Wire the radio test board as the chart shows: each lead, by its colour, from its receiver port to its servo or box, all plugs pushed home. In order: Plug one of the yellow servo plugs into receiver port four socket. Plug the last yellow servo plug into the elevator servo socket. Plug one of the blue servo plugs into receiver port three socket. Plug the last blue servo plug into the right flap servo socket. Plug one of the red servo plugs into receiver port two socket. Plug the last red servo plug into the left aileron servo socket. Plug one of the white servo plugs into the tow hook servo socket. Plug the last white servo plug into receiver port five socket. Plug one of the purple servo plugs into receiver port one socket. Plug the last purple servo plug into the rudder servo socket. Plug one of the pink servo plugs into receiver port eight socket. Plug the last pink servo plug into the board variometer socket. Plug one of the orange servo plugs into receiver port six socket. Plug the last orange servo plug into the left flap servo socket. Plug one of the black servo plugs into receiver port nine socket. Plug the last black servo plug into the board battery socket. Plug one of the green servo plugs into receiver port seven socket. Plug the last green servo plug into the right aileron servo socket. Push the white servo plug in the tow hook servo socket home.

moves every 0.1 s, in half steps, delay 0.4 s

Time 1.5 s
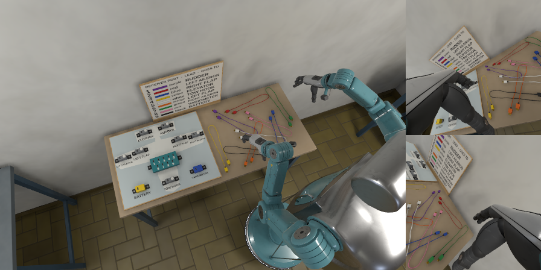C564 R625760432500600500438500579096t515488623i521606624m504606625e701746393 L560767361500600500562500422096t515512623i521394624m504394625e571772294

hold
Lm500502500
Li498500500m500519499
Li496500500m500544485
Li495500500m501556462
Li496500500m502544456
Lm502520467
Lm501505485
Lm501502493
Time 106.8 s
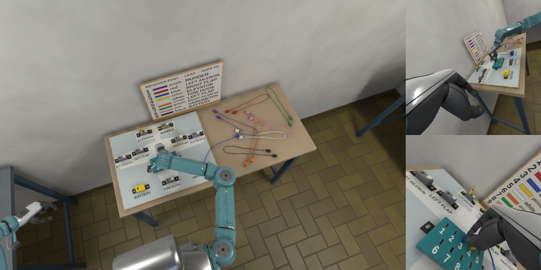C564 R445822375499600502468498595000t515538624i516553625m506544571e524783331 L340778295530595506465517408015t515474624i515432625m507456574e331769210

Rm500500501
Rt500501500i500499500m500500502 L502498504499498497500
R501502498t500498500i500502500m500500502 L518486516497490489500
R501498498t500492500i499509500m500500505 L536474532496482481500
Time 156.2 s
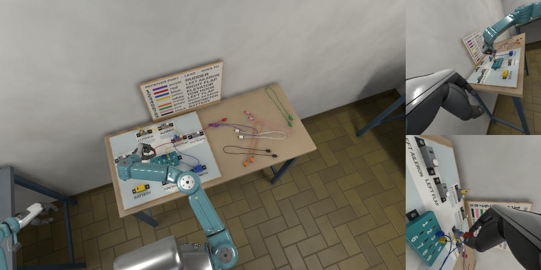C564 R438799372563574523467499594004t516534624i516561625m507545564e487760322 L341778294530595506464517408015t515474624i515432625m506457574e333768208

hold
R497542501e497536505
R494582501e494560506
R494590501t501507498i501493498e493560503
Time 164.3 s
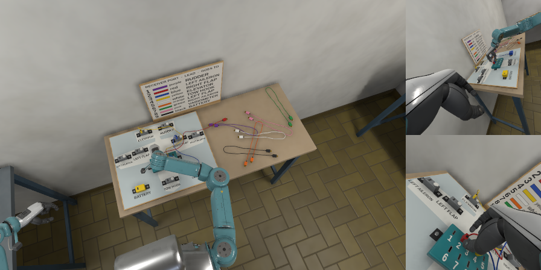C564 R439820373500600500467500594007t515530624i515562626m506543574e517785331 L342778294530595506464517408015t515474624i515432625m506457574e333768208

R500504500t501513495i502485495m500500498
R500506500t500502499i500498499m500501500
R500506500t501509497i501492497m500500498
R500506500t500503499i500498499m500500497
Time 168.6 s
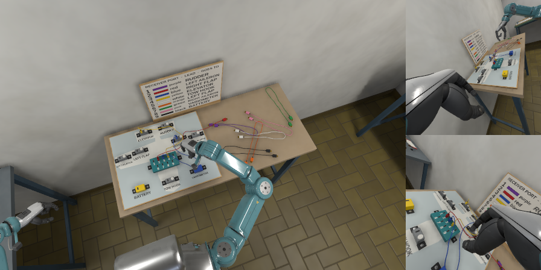C564 R487787364481598494431491572015t515526625i515568626m506544574e569778315 L342778294530595506464517408015t515474624i515432625m506457574e333768208

R604472485499480506500
R597470485499484506500
R558482489500490504500
hold
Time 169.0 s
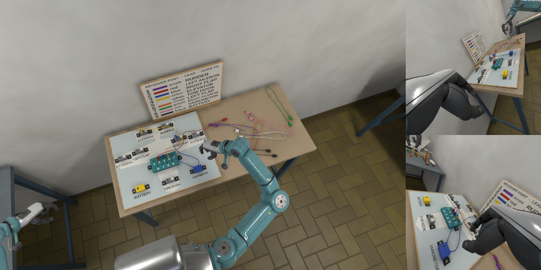C564 R507784361475596490421486560015t515526625i515568626m506544574e579777306 L342778294530595506464517408015t515474624i515432625m506457574e333768208

R500500500
R499500502
hold
L505498503498498499500
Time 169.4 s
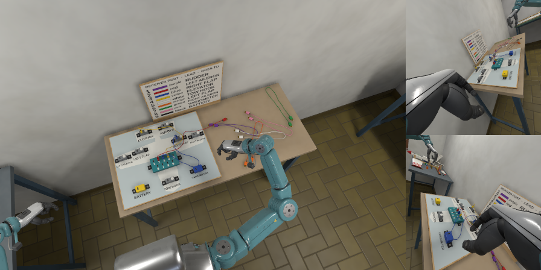C564 R526778357472595487416482551015t515526625i515568626m506544574e584775298 L342778294530595506464517408015t515474624i515432625m506457574e333768208

L528484522497488493500
L552472544495480485500
L570482558494476482500
L580502564493478484500
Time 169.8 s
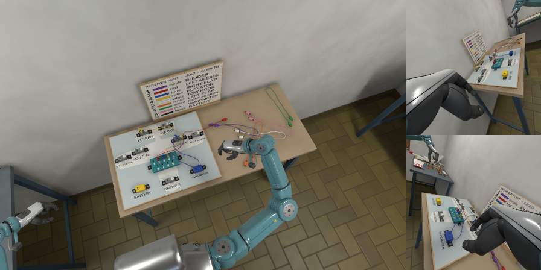C564 R526778358472595487416482551015t515526625i515568626m507544574e584775299 L342778294530595506464517408015t515474624i515432625m506457574e333768208

L582516565494480487500
L582520565496482488500
L580524564496482488500e501494540
L580524564496482488500
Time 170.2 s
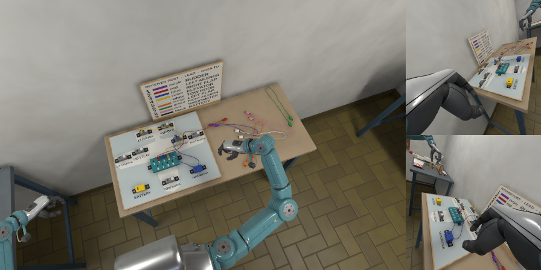C564 R526778358472595487416482551015t515526625i515568626m506544574e584775299 L354775304538592507480516403015t515474624i515432625m506457574e332767215

L580524564497484489500
L580528564497484489500
L580528564497484489500
L580526564497484489500e517492567
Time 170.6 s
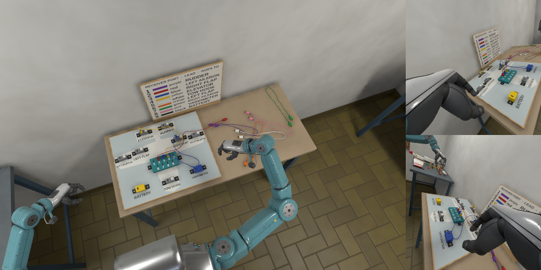C564 R526778358472595487416482551015t515526625i515568626m506544574e584775299 L372779317545589509494513401015t515474624i515432625m506457574e333766225

Re501494498 L579528563497486489500e522490570
L579526563496486491500e529492575
L580528564496486491500e536496579
L581528562496486491500
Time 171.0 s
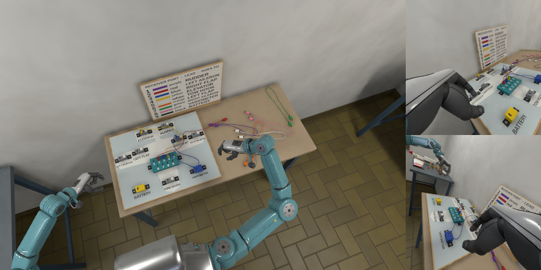C564 R526778358472595487416482551015t515526625i515568626m507544574e584775299 L390785331551585512506510401015t515474624i515432625m506457574e336765240

L580528564496486491500
L580528564498486492500
L580526564498488492500
L580524564498488492500e568506573
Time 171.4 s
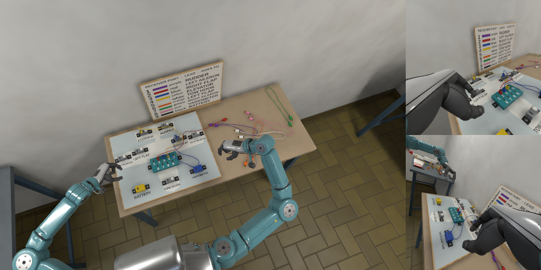C564 R526778358472595487416482551015t515526625i515568626m507544574e584774298 L408791345556582514517506402015t515474624i515432625m506457574e344764257

L580524564500488493500e570506565
L576520559499490494500
L548512537
hold
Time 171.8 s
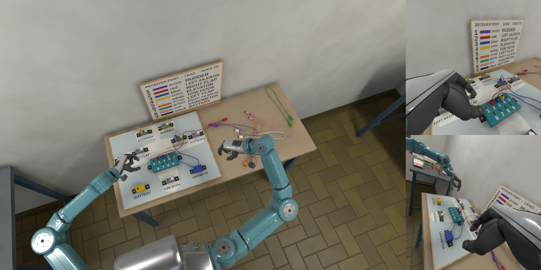C564 R526778358472595487416482551015t515526625i515568626m506544574e584774299 L424795357559579517525502403015t515474624i515432625m506457574e353766269

R498500499
hold
hold
hold
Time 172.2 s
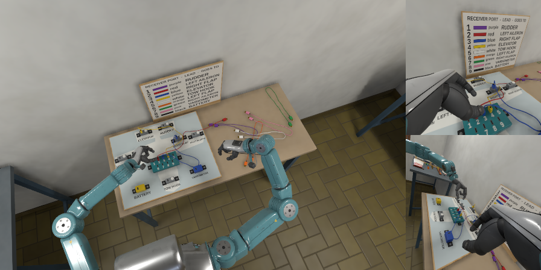C564 R526778358472595487416482551015t515526625i515568626m506544574e584774299 L439800368561577519531500405015t515474624i515432625m506457574e368767281

L499500502
L501498503
hold
hold
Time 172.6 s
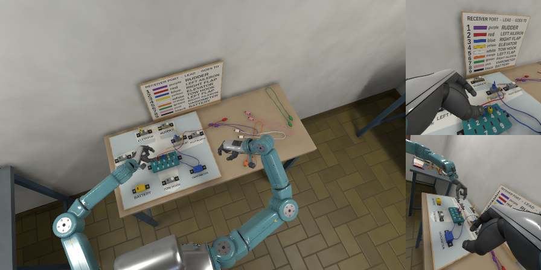C564 R526778358472595487416482551015t515526625i515568626m506544574e584774298 L439800368561577520531500405015t515474624i515432625m506457574e367767281

hold
B501498500
B503492500
B506483500
B509474500
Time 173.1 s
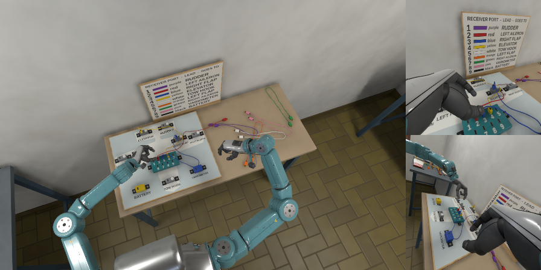C564 R526778358472595487416482551015t515526625i515568626m506544574e584774298 L439799369561577520531500405015t515474624i515432625m506457574e368767281

B512466500
B515458500
B517452500
B519447500
